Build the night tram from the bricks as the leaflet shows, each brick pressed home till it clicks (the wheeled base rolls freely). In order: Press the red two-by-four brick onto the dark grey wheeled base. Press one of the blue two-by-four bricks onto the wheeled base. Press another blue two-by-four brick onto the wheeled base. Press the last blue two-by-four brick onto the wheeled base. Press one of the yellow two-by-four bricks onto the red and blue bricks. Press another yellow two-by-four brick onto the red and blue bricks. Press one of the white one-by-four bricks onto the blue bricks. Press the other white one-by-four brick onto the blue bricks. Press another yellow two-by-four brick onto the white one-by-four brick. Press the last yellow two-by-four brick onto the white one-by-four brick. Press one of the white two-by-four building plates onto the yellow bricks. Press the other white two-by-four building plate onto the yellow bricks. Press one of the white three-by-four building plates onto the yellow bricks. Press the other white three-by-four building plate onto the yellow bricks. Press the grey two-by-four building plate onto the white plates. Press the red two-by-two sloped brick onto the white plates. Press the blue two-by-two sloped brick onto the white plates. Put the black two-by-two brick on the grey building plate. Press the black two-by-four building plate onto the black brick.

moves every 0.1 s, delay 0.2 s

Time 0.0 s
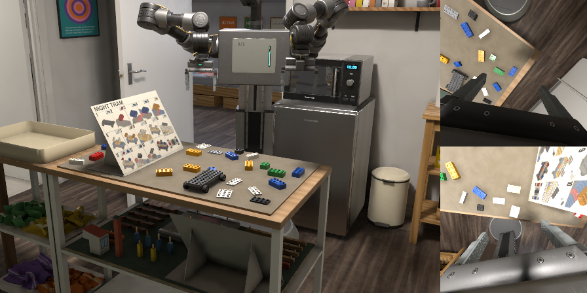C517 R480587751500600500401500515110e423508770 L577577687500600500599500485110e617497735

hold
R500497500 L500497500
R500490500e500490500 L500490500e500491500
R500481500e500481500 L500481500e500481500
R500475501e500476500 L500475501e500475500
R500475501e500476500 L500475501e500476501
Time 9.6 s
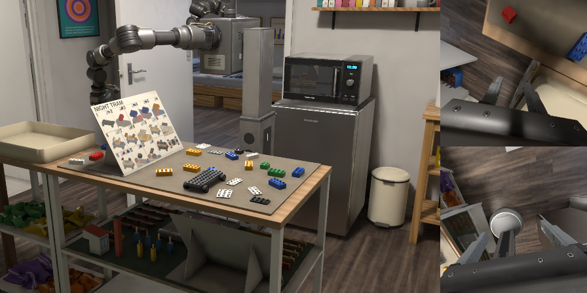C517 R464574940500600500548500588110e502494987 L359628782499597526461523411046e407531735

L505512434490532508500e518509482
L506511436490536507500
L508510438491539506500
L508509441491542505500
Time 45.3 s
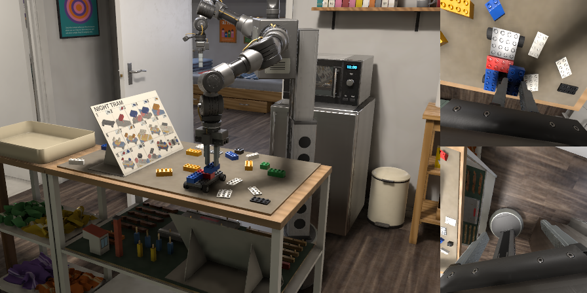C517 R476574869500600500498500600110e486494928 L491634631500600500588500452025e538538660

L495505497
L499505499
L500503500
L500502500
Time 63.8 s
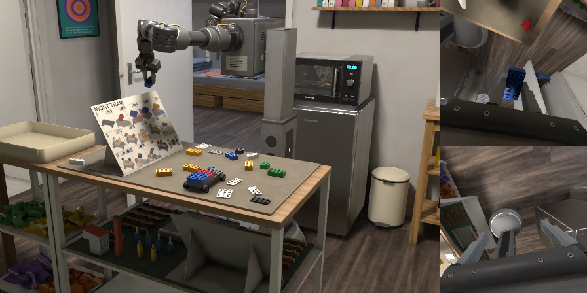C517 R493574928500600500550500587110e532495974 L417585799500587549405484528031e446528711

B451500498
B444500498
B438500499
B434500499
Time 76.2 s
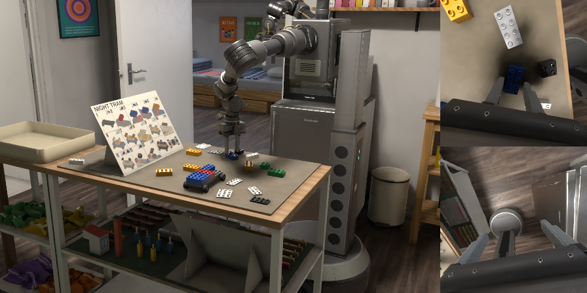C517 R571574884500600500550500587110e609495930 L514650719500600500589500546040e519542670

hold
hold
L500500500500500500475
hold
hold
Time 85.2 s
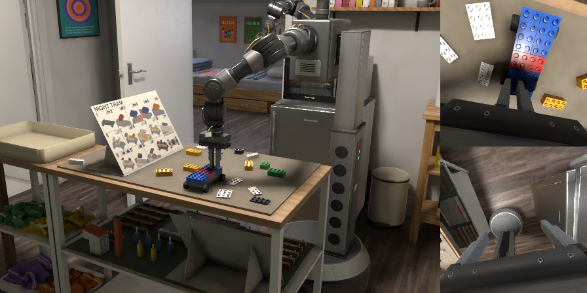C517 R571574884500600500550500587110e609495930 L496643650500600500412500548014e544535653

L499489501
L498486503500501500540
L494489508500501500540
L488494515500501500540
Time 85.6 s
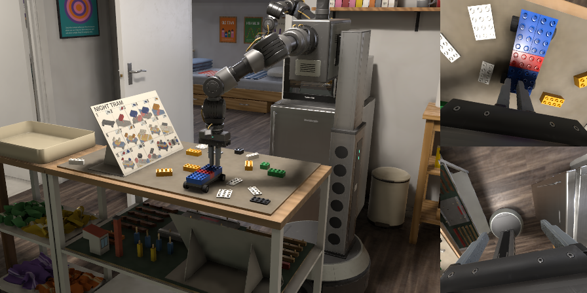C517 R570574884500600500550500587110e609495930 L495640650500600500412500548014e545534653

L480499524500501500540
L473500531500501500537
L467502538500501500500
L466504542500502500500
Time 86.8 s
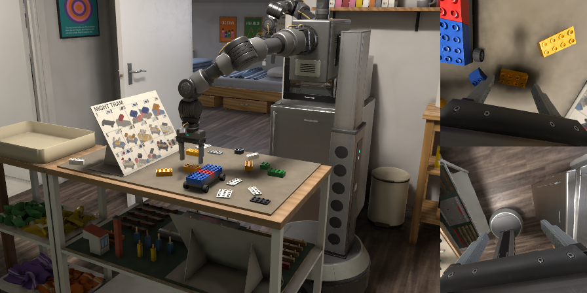C517 R570574884500600500550500587110e609495930 L472647679500600500414500552079e520539669

hold
hold
hold
L501503501
L501506501500499500500
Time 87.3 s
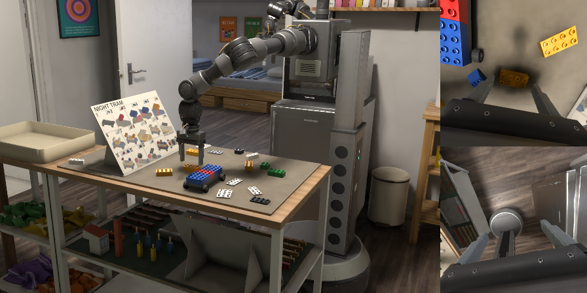C517 R571574884500600500550500587110e609495930 L472648679500600500414500552079e519539670

L501511500
L501513499
L501513500
L500510500
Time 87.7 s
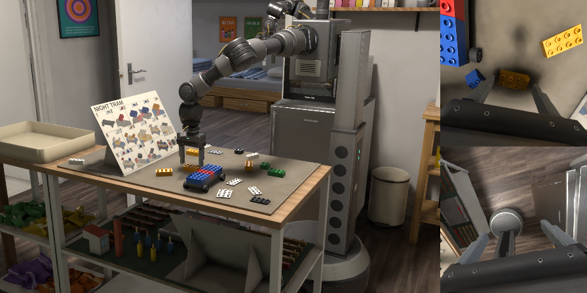C517 R571574884500600500550500587110e609495930 L472651679500600500414500551079e518540671

hold
L500501500
hold
L500500500500500500474
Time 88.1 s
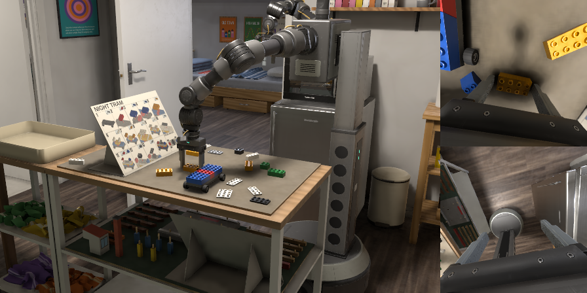C517 R571574884500600500550500587110e609495930 L472654679500600500414500551079e517542672

hold
hold
hold
hold
hold
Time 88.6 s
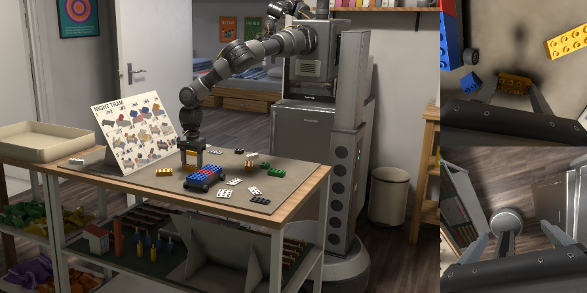C517 R571574884500600500550500587110e609495930 L472654679500600500414500551063e517542672

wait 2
L501494500500499500500
L501487498500498500500
L502476494500493500500
L504468490500487500500
L505465484500479500500
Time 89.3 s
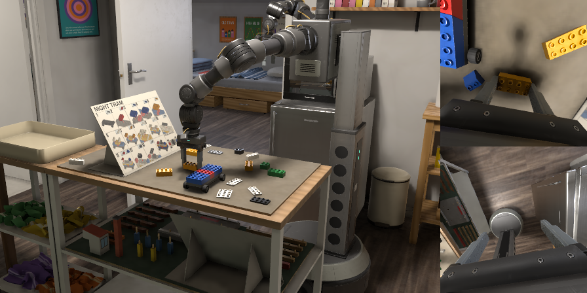C517 R570574884500600500550500587110e609495930 L472651678500600500413500549063e518541671

L507468479500472500500
L509479473500465500500
L510490469500460499500
L510497466500456499500
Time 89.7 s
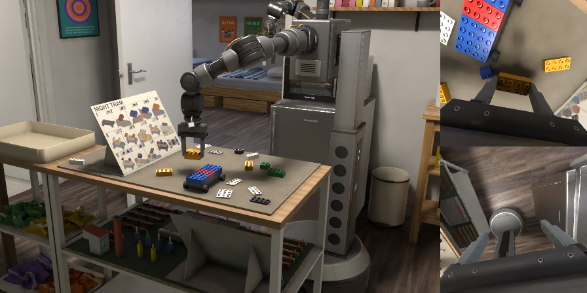C517 R571574884500600500550500587110e609495930 L475638671499600500402499519063e526537664

L510499465500455500500
L511500465500455500500
L511500466500457500500
L510499470499461500500
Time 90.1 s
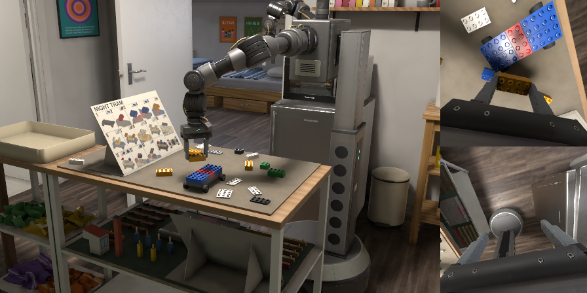C517 R570574884500600500550500587110e609495930 L479637657500600500409500459063e531536660

L508500475499467500500
L505501482500475500500
L504502487500482500500
L502504492500490500500
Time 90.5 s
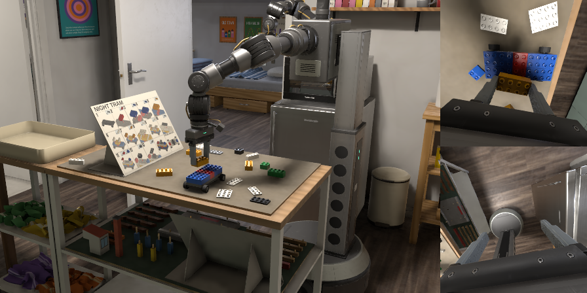C517 R571574884500600500550500587110e609495930 L482637646500600500441500419063e534535659

L502505496500495500500
L501505499
L500503500
hold
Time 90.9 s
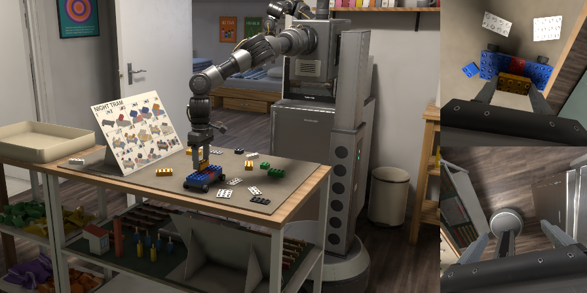C517 R571574884500600500550500587110e609495930 L483638643500600500453500412063e533536659

L500500500
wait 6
L500503501
L499505501
L499505501
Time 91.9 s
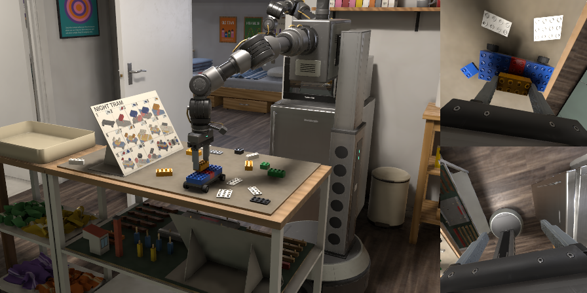C517 R571574884500600500550500587110e609495930 L483639643500600500453500412063e533536659

L500504500
L502502499
L503501498
L503502498
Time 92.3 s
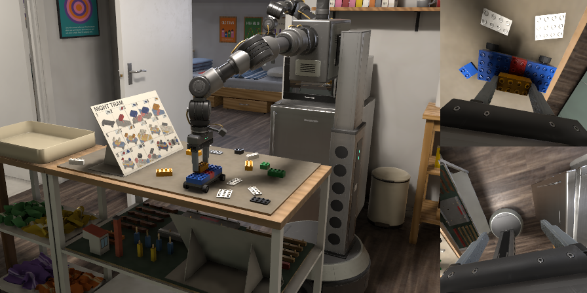C517 R570574884500600500550500587110e609495930 L482641643500600500453500412063e532537660

L501502499
L500505500
L499508500
L499512500
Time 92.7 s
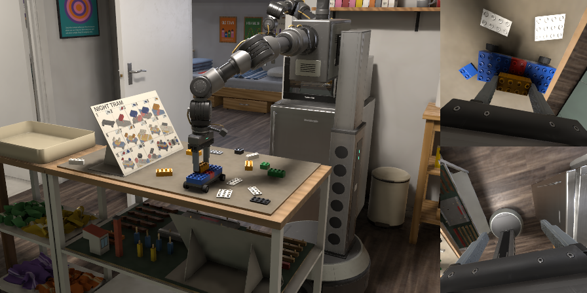C517 R571574884500600500550500587110e609495930 L483641643500600500453500412063e533536659

L499514499
L499514499
hold
L499507499
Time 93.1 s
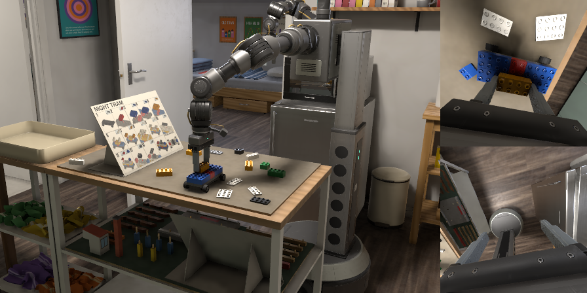C517 R571574885500600500550500587110e609495930 L483641643499600500453500412063e531537660

L499503499
L499502498
hold
L500502501
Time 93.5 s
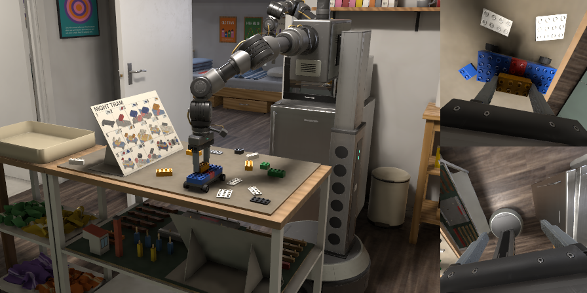C517 R571574884500600500550500587110e609495930 L483641643500600500453500412063e532537660

hold
hold
hold
hold
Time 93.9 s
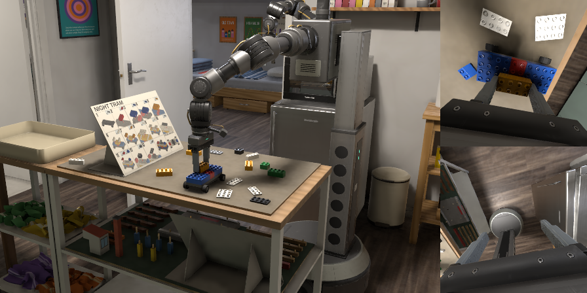C517 R571574884500600500550500587110e609495930 L483641643500600500453500412063e532537660

hold
hold
L500500500
L499498500
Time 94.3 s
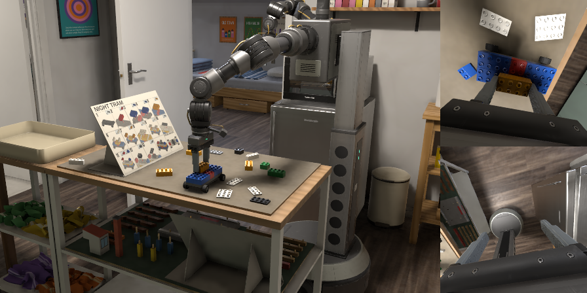C517 R571574884500600500550500587110e609495930 L483641643500600500453500412063e532537660

L499498500500501500500
hold
L500501500
L499502500
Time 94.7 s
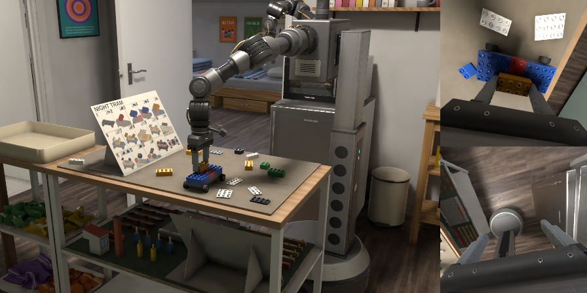C517 R570574884500600500550500587110e609495930 L483641643500600500452500412063e532537660

L501502500
L502501499
hold
L501502499
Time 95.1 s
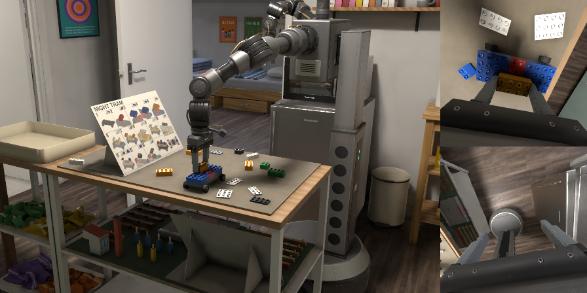C517 R571574884500600500550500587110e609495930 L483641643500600500452500412063e532537660

L500505500
L499508501
L499510501
L499513500
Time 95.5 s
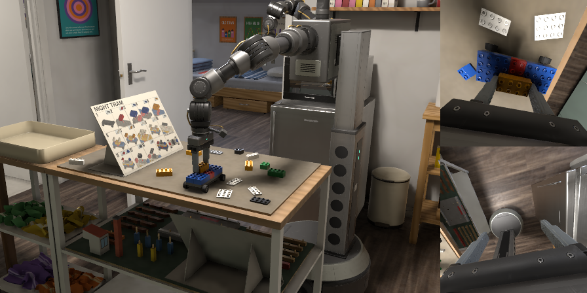C517 R571574884500600500550500587110e609495930 L483642643500600500452500412063e532537660

hold
hold
L498506499
L499502499
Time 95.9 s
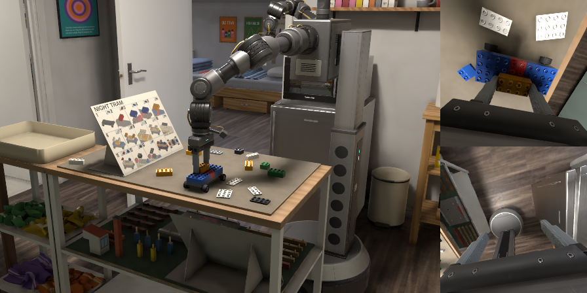C517 R571574885500600500550500587110e609495930 L483642643500600500452500412063e531537660

L499501499
hold
hold
hold
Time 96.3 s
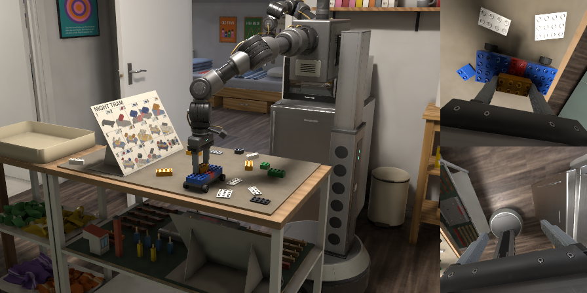C517 R571574884500600500550500587110e609495930 L483642643500600500452500412063e532537660

hold
hold
L500500500500500500510
L500500500500500500509
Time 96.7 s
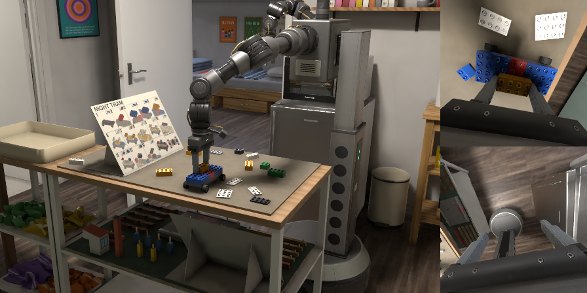C517 R571574884500600500550500587110e609495930 L483642643500600500452500412063e532537660

hold
hold
L500499500
L500495500
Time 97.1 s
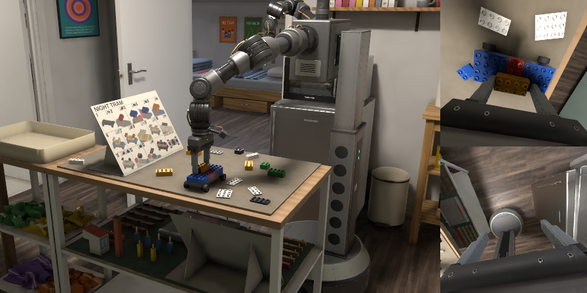C517 R571574884500600500550500587110e609495930 L483642643500600500452500412072e532537660

L500487500
L500476501500501500500
L502470503500504500507
L505472505500509500500
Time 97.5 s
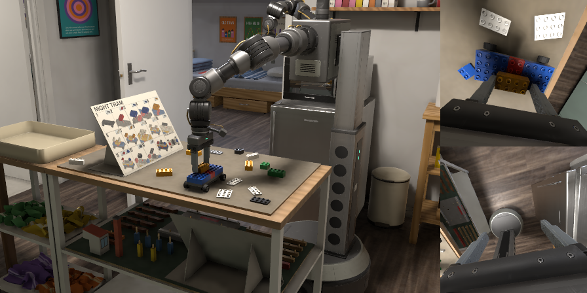C517 R570574884500600500550500587110e609495930 L483640643500600500452500412072e533536659

L510480509500516500500
L515490514500524500500e520499490
L519497518500532499500
L524500523500540499500
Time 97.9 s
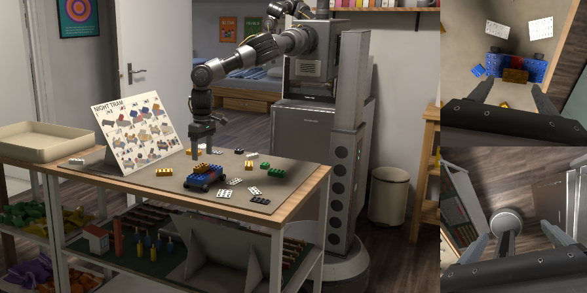C517 R571574884500600500550500587110e609495930 L485630645499600500442499419079e539533655

L528500525500545499500
L530499528501548500500
L531499529501549500500e524497492
L530500529501550500500
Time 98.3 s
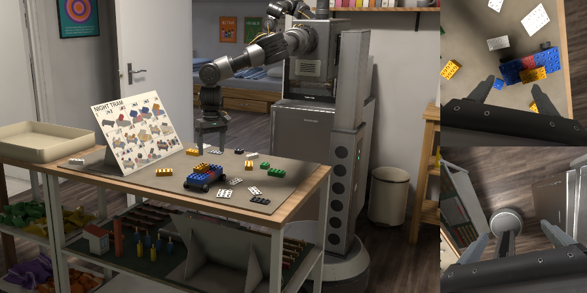C517 R570574884500600500550500587110e609495930 L494629653500600499409500459079e548532651

L530500529500550500500
L530500528500550500500
L530500529500550500500e513494497
L530501528501549500500e513496497
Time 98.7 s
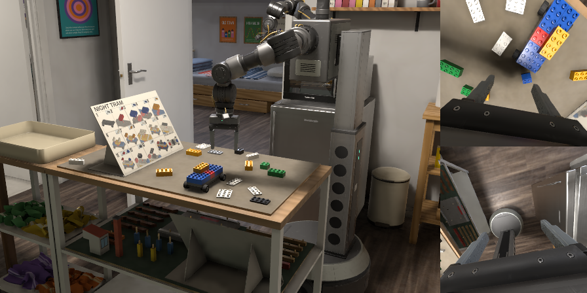C517 R571574884500600500550500587110e609495930 L506629665500600500404500527079e557530648

L530504528501549499500e508497498
L530510527500548499500e503499499
L526518526500544500500e495502501
L522527522500538500500e489506502
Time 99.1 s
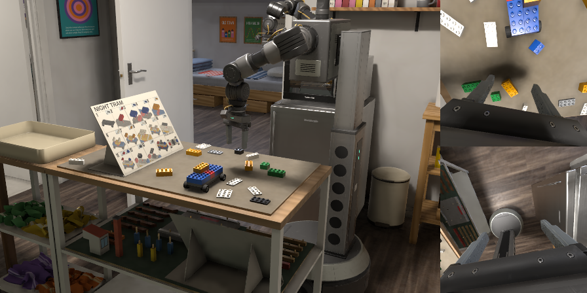C517 R571574884500600500550500587110e609495930 L519629676500600500444500583079e561528647

L518532517501530500500
L513531512501521500500
L509528508500514500500
L505519504500508500500
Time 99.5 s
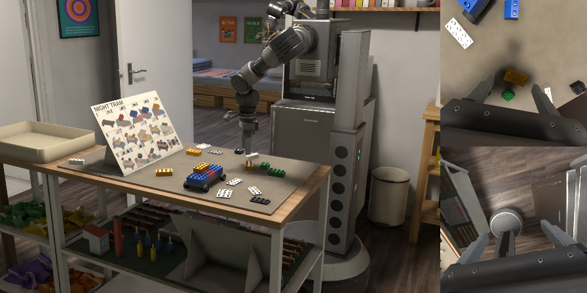C517 R571574884500600500550500587110e609494930 L528639685500600500495500600079e557530648

L502511501
hold
L500501500
hold
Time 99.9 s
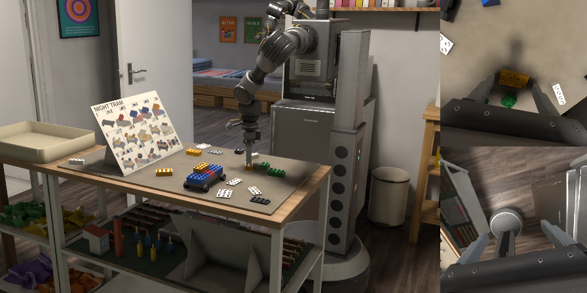C517 R570574884500600500550500587110e609495930 L530648687500600500509500600079e551532650

hold
hold
L500502500
L501506500
L501510500
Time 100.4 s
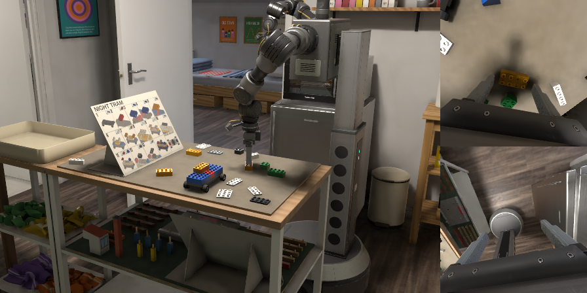C517 R571574884500600500550500587110e609495930 L530648687500600500509500600079e551532650

L501513500e485502505
L500512500e484501506
L500509501
L500505500
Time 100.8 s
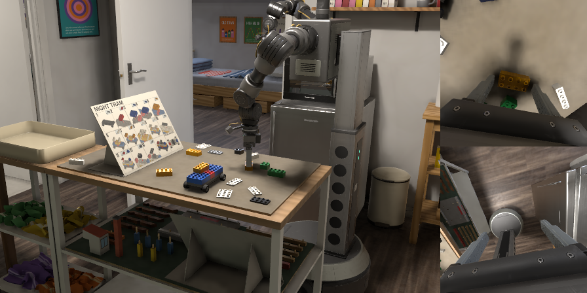C517 R571574884500600500550500587110e609495930 L531652687500600500508500600079e547533652

hold
hold
L500500500500499500474
hold
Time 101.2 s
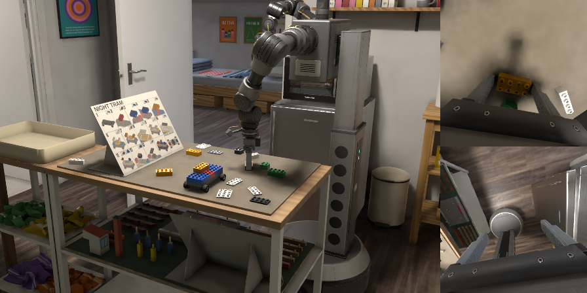C517 R571574884500600500550500587110e609495930 L531654687500600500508500600079e544533653

L500500500500500500500
hold
hold
hold
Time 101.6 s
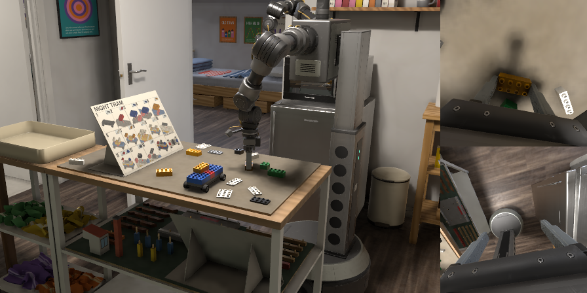C517 R570574884500600500550500587110e609495930 L530654687500600500508500600063e544533653

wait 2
L499494500
L498487498500501500500
L494476492500502500500
L488467485500504500500
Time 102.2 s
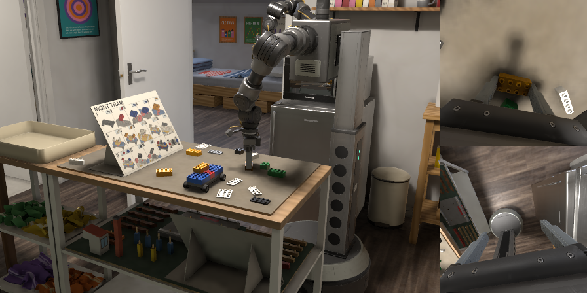C517 R570574884500600500550500587110e609495930 L530654687500600500508500600063e545533653

L480462476500506500500
L474465467500508500500
L467476458500510499500e512495497
L461486451499512499500
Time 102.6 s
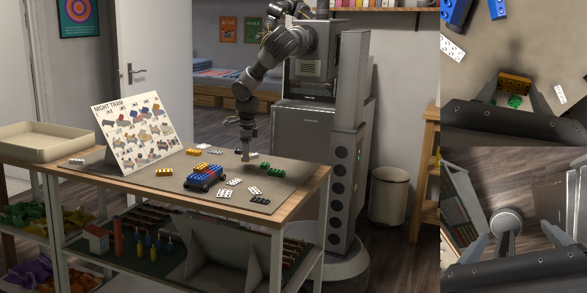C517 R571574884500600500550500587110e609495930 L526642681499600500513500599063e555528649

L457494448499513500500
L457498448500513501500
L459500450500512501500
L462500454499511500500
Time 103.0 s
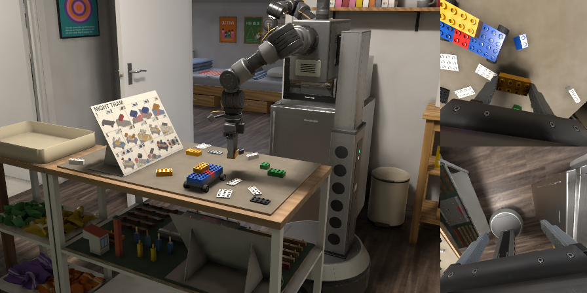C517 R571574884500600500550500587110e609495930 L511635663500600500529500596063e556526649

L469500462499510500500
L476500470499508501500
L483500479499505501500
L490500487499503500500
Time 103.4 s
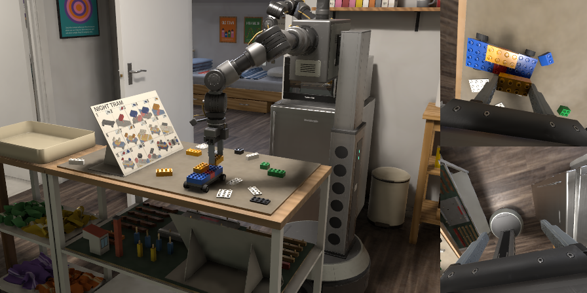C517 R571574884500600500550500587110e609495930 L495634645501600501543499590063e545529653

L495500495
hold
hold
hold
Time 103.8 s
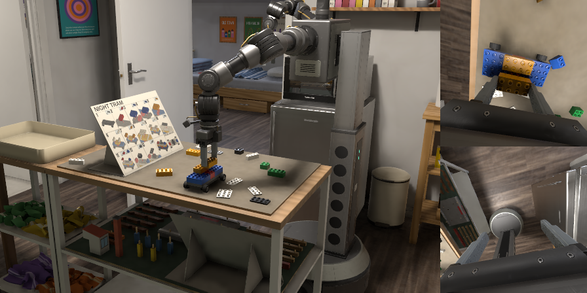C517 R571574884500600500550500587110e609495930 L490635639500600500548500588063e540531655

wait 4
L500501501
L500503502500499500500
L501506502
L501508501
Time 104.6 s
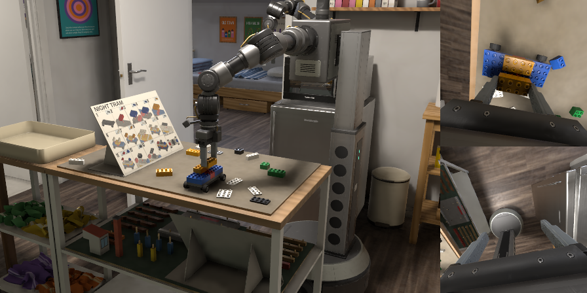C517 R571574884500600500550500587110e609495930 L490635639500600500548500588063e540531655

L500510500
L499509500
L498507501
L499506501
